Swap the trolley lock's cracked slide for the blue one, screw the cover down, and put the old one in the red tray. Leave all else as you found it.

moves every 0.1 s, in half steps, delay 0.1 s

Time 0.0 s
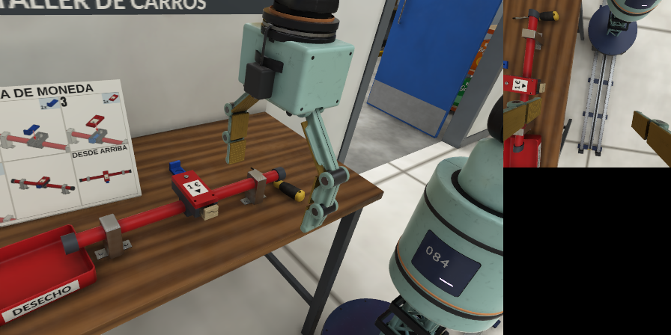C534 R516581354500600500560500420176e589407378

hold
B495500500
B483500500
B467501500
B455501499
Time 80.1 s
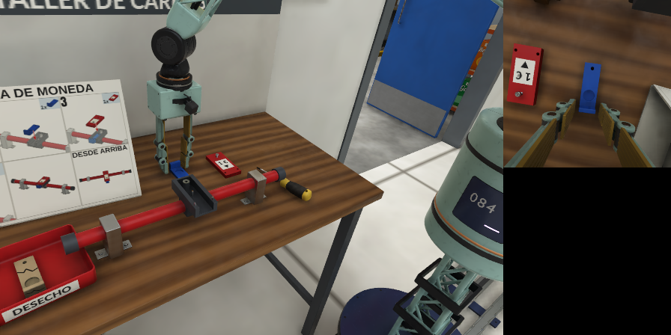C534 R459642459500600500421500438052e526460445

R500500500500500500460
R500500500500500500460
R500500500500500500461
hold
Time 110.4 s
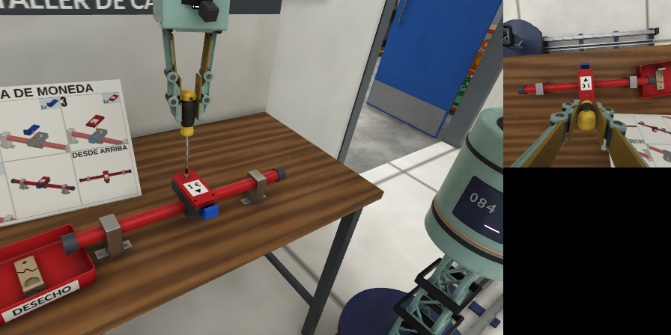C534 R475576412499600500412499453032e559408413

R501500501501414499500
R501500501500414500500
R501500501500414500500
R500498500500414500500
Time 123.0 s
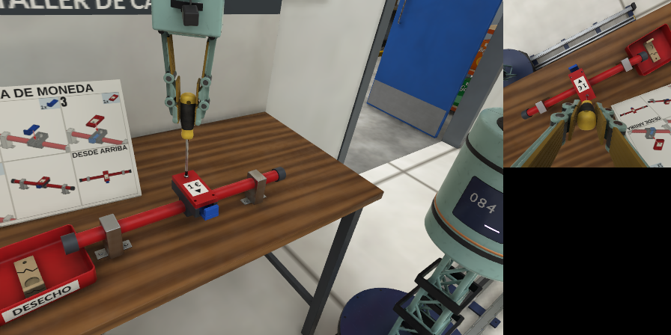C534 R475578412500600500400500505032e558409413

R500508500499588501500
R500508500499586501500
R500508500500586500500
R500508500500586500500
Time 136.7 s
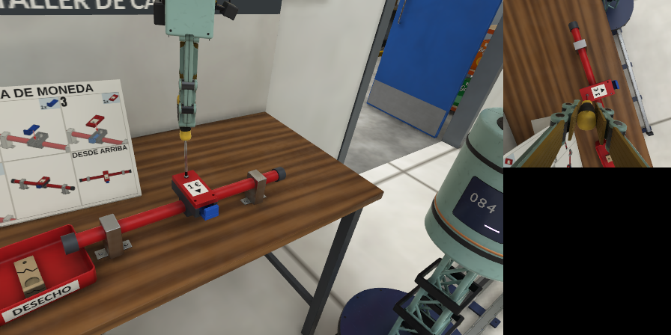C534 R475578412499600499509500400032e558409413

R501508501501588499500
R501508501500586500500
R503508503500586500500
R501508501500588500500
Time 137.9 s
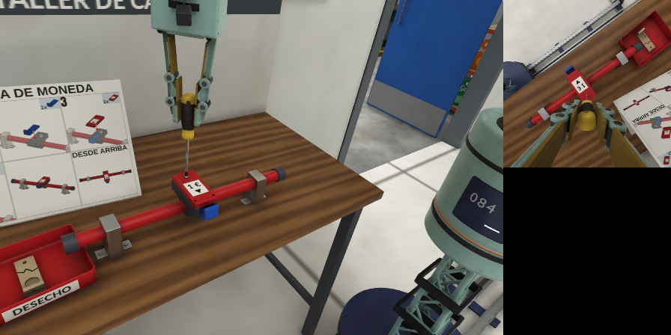C534 R475578413500600500402500521032e558409413

R501508499499586501500
R500508500499588501500
R501508499499588501500
R500508500500588500500
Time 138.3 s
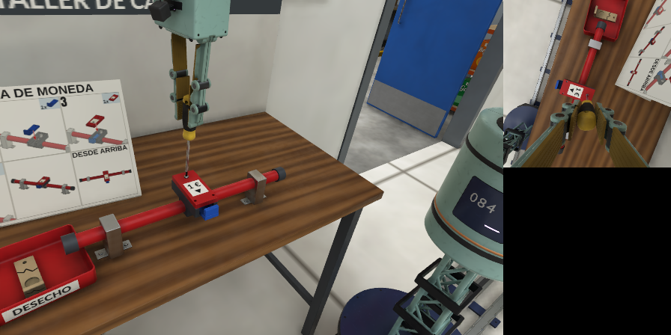C534 R476578412500600500433499574032e558409413

R500508500500568500500
R500508500500534500500
R500508500500510500500
hold
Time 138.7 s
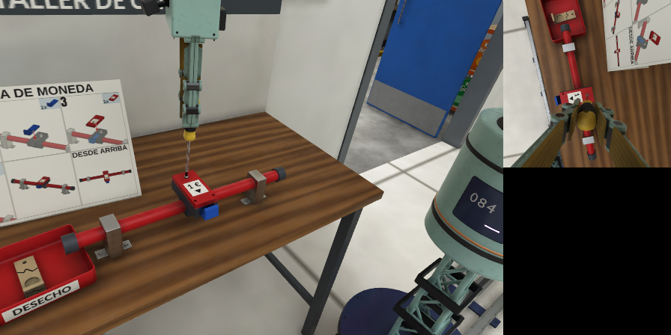C534 R476578412500600500473500596032e558409413

hold
R500498500
R500490500500494500500
R500488500500466500500
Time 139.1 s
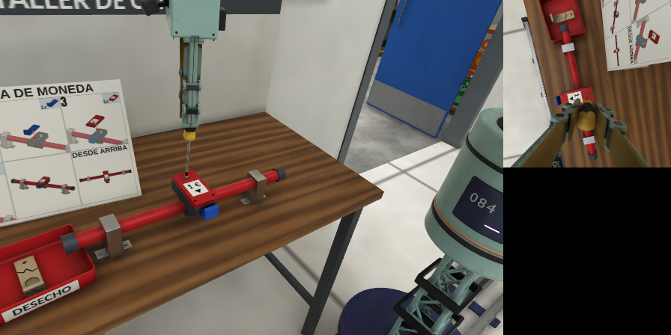C534 R476578412500600500473500596032e558409413

R500490503500436500500
R500498503500420500500
R499500501500418500500
R500500500500418500500
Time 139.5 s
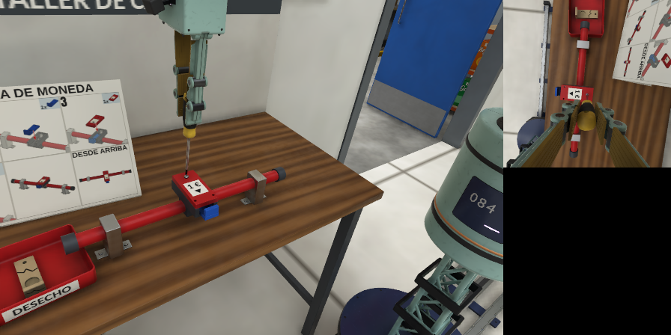C534 R476577413500600500439500579032e559408413

R500500500500416500500
R499500501500418500500
R499498501500418500500
R499500501500418500500
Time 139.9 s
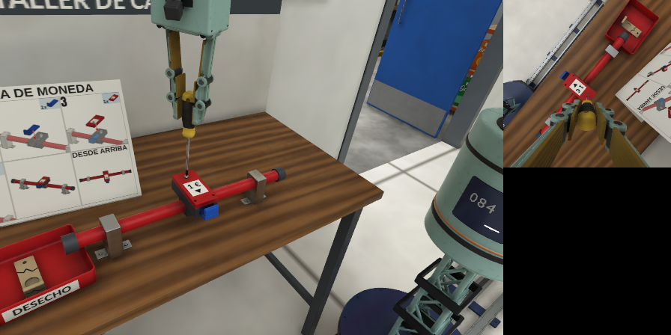C534 R476577413500600500405500531032e559408413

R500500500500416500500
R500500500500416500500
R500498500500416500500
R497500500500416500500
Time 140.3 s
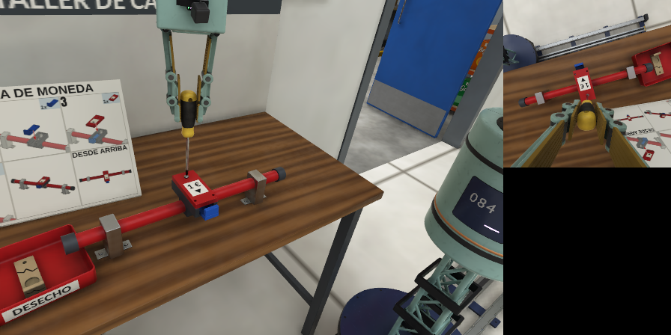C534 R475577413500600500404500472032e559408413

R497500500500418500500
R499500499500418500500
R500500500501418501500
R500500500501416501500
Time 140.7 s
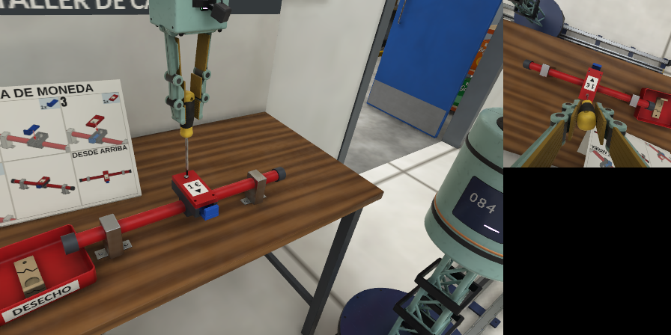C534 R475577413500600500437500422032e558408413

R499500499501416499500
R499498499501416499500
R499500499500418500500
R500500500500418500500
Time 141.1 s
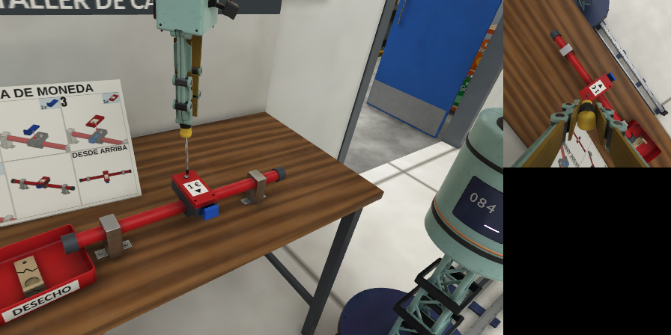C534 R475577413500600500493500400032e558408413

R500500500500422500500
R500500497500450500500
R501498499500480500500
R500498500
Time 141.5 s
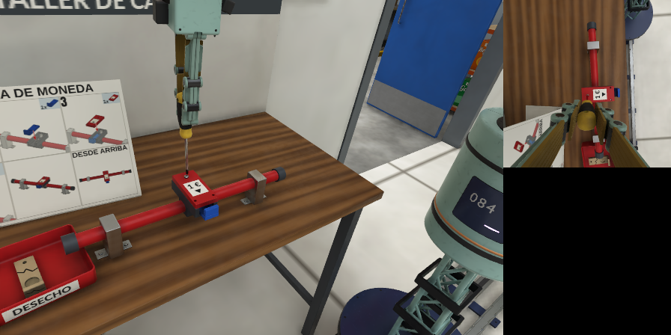C534 R475577412500600500543500410032e558408413

hold
R500500500500500500500
hold
R499500499
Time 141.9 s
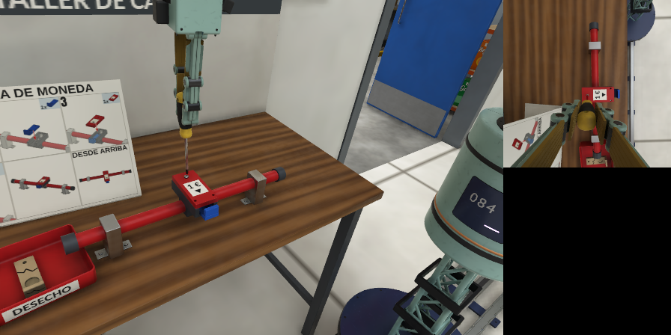C534 R475577412500600500544500410032e558408413

R496502498
R496508498
R499516499
R499516499500514500500
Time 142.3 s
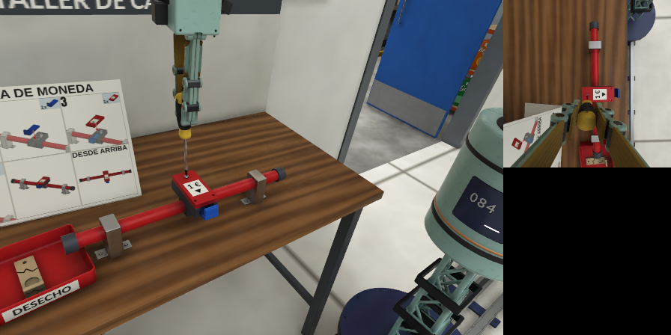C534 R474577412500600500544500410032e558409412

R500512500500538500500
R500512503500558500500
R500512503500566500500
R501512501500568500500
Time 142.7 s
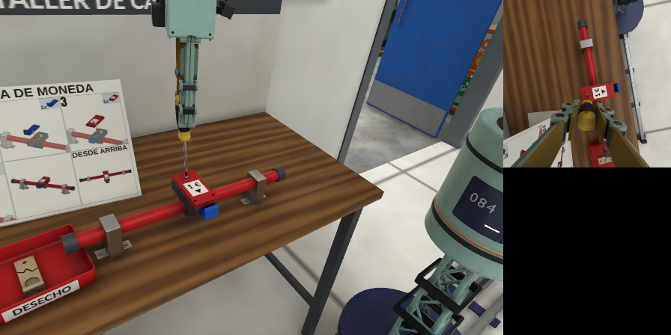C534 R474578412500600500523500403032e557410412

R501512501500566500500
R501512501500566500500
R503512503500566500500
R501510501500568500500
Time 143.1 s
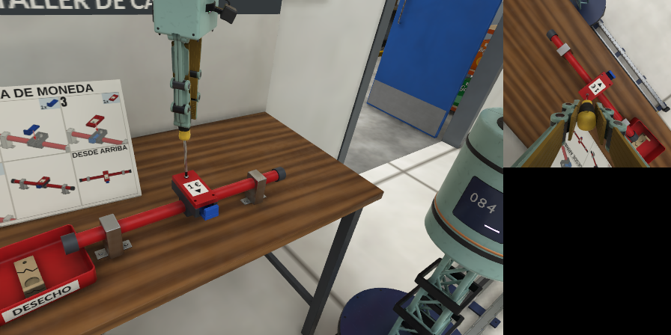C534 R474578412499600500475500403032e557409413

R503510500500568500500
R501510501499566499500
R501510501497566500500
R503510500497566500500
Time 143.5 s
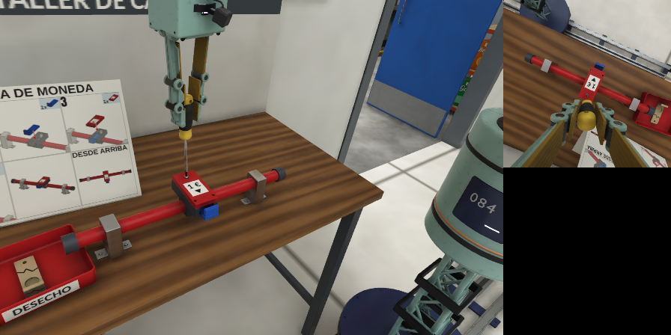C534 R474578413500600501434500425032e557409413

R503510500500568500500
R503512500500568500500
R503512500500568500500
R503512500499566501500
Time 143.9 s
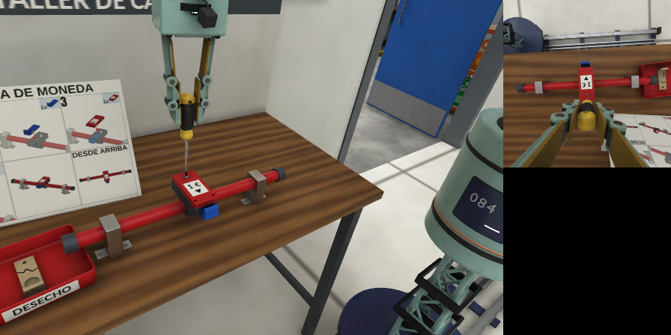C534 R475578413500600501407500464032e557409413

R501512499499568501500
R501510499497568500500
R501510499497568500500
R501512499499560501500
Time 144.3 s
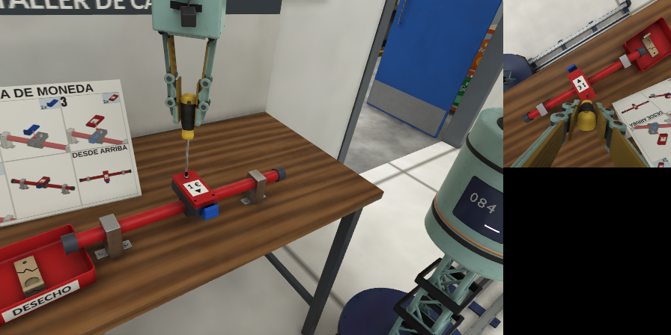C534 R475578413500600501401500510032e558409413

R501512499500544500500
R501512499500530500500
R500510500499526499500
R503512500499528501500
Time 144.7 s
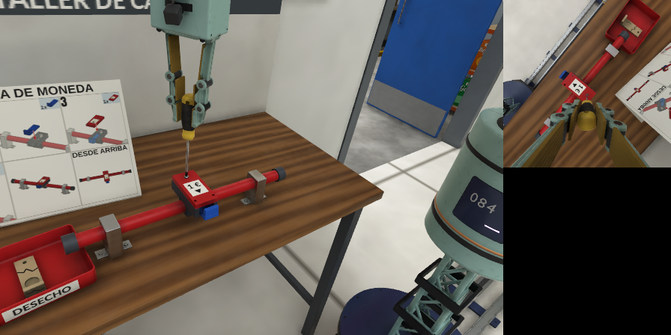C534 R475578413500600501408499540032e558409413

R500500500500494500500
hold
hold
hold
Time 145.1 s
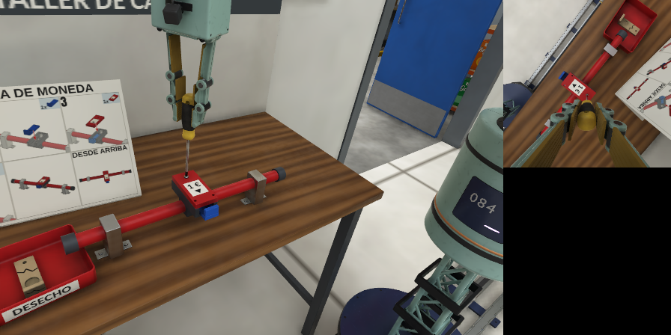C534 R475578413499600501408499540032e558409413

hold
R500492500500496500500
R503486500501492499500
R520476503504484493500
